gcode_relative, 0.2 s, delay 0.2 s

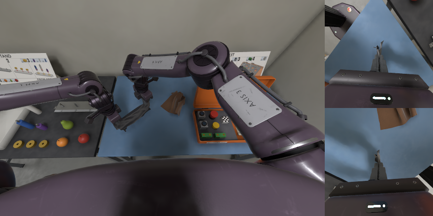R 530 83 143, 0 0 -100, -77 -64 0, 2. L 409 231 144, 0 0 -100, 77 63 0, 2. Base. Head -3 58. Camera 125 -1 729, 52 -3 -85, -5 -100 0

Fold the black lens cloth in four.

T1 G91 G1 X0.0 Y0.0 Z0.0 A0.0 B0.0 C0.0 S4.0
T2 G91 G1 X0.0 Y0.0 Z0.0 A0.0 B0.0 C0.0 S3.4
